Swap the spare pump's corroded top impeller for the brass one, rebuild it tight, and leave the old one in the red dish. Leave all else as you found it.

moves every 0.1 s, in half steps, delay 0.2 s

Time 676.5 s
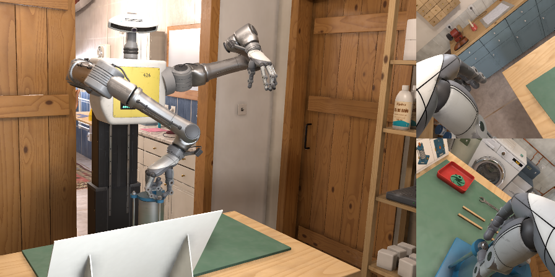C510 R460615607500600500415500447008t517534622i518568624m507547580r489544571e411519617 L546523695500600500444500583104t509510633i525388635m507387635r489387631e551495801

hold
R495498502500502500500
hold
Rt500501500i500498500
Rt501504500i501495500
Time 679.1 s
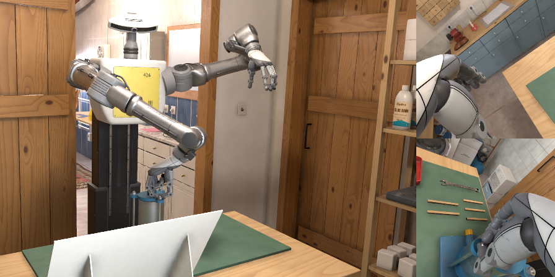C510 R460615608500600500400500508000t518539622i520562623m507548568r489546561e412528618 L547523695500600500444500583104t509510633i525388635m507387635r489387631e551495801

R497502501501574498500t504530484
R496502499500574500500t504530484
R496502499500574500500t504530483
R496502499498574499500t504530483
R496502499499574497500t504530483
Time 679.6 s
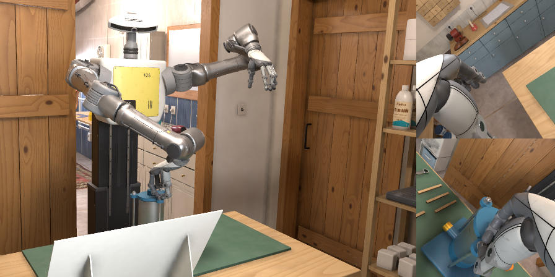C510 R461615608500600500426500567000t518539623i520562623m507549568r489547560e408536617 L546523695500600500444500583104t509510633i525388635m507387635r489387631e551494801

R496502501501574498500t504530483
R494502498501574498500t504530483
R494502498500572500500t504530483
R494502500500572500500t504530483
R494502500501574498500t504530483
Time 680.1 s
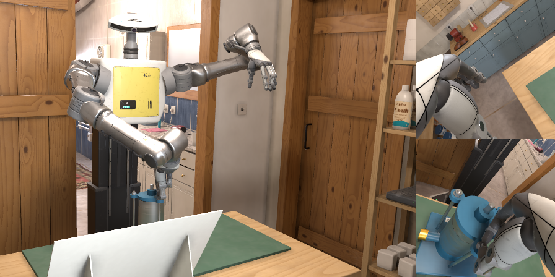C510 R461615607500600499482501598000t518539623i520561623m507549568r489547560e395541613 L546523695500600500444500583104t509510633i525388635m507387635r489387631e551494801

R494502500501574498500t504531483i505474482
R492502499501574498500t504530483e425500490
R492502499501570498500t504530483
R493502502503546499500t504530483
R493502502t504530483
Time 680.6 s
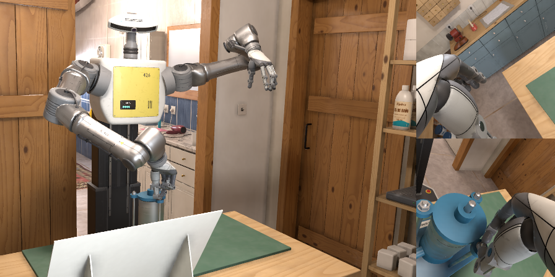C510 R461615607499600499545501589000t518539622i520561623m507549568r489547560e376541609 L546523695500600500444500583104t509510633i525388635m507387635r489387631e551494801

R495502502501504498500t504530483
Rt504530483
Rt504530483
R497498501t504530483
Rt504530483
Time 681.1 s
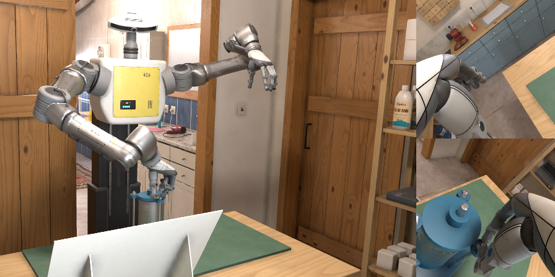C510 R461615607500600500562500578000t518539622i520562623m507549568r489547560e370541609 L547523695500600500444500583104t509510633i525388635m507387635r489387631e551494801

Rt504530483
Rt504530483
Rt503526486i504477485
R495500502500500500500t501512495i501489495
R493502502t500499500i500500501
Ri500501500
R495502502t500499500
R496486501t500499500i500501499
R496462501t500498500i500502500
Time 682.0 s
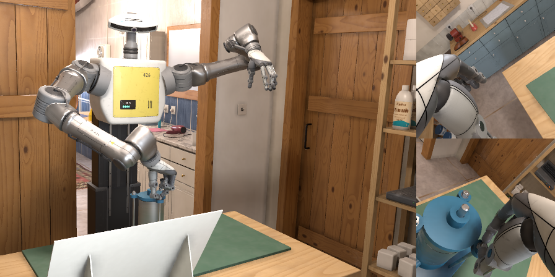C510 R461615607500600500562500579001t518538622i519563624m507549568r489547560e370541609 L546523695500600500444500583104t509510633i525388635m507387635r489387631e551494801

R497434501t499495500i499505500m500499502r500499502
R497422501t499496500m500498507r500498506
R497430501m500498508r500497507
R499448504m500499508r500498507
R497470501m500500506r500499505
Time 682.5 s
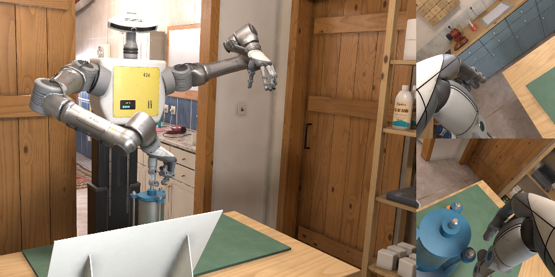C510 R460602607500600500562500578007t517534622i519567624m507547572r489545564e368534607 L546523695500600500444500583104t509510633i525388635m507387635r489387631e551494801

R497488501m500500502
Rm500500502r500500502
Rm500501502
hold
Rt499498502i499504503m500500503
